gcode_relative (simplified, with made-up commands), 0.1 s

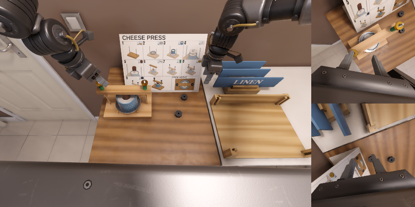R 569 -228 154, 0 -1 -100, -100 9 0, 48. L 460 223 250, 23 -21 -95, -66 -75 0, 54. Base. Camera 117 4 643, 52 1 -85, 2 -100 0

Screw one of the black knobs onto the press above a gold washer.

T2 G91 G1 X-11.5 Y-22.0 Z-7.6 A1.5 B1.3 C-0.6 S54.2
